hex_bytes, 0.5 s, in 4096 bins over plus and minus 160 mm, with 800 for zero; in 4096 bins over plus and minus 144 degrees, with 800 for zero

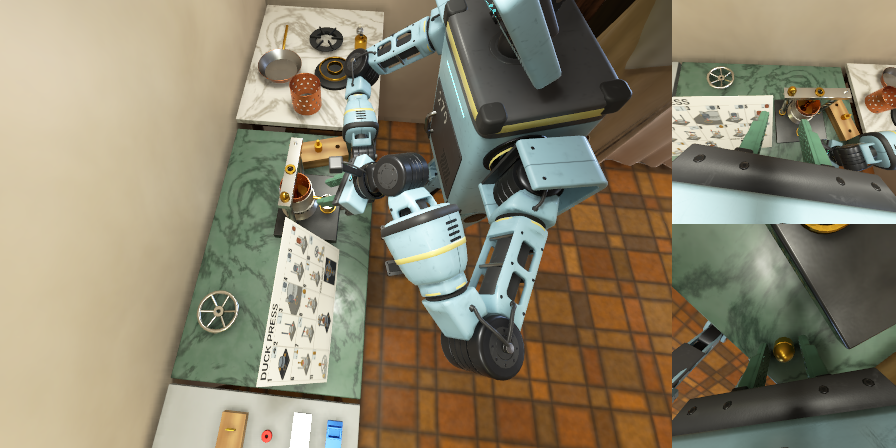R 82 1027 559, 0 100 0, -87 0 50, 41. L -21 603 320, -62 75 23, 35 0 94, 42. Base. Camera 1801, 0 93 37, 100 0 0

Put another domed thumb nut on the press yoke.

800800800800800800BCC8008008008008008009E7800800800
